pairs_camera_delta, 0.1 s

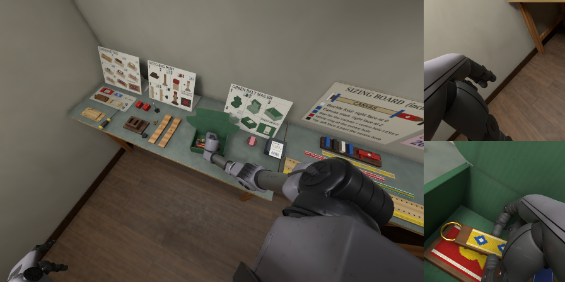R -36 7 1043, -20 43 88, 18 -87 46, 14, tips 15 27 108, 23 67 109, 5 45 63, -12 43 56, -28 40 51. L -602 447 548, 0 47 88, 79 54 -29, 96, tips 15 12 123, 26 -105 124, 5 -106 125, -16 -106 122, -40 -102 103. Base. Head -52 62. Camera 1802, 0 -47 -88

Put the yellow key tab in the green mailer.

R: position x=+0 y=+2 z=+4 rotation rx=+0.1 ry=-0.1 rz=+0.1 grip=-14 thumb thumb_x=+1 thumb_y=+7 thumb_z=-2 index index_x=+0 index_y=-6 index_z=-2 middle middle_x=+0 middle_y=+0 middle_z=-1 ring ring_x=+0 ring_y=+0 ring_z=+0 little little_x=+0 little_y=+0 little_z=+0 | L: position x=+0 y=+0 z=+0 | base forward=+0 left=+0 turn_left=+0.0
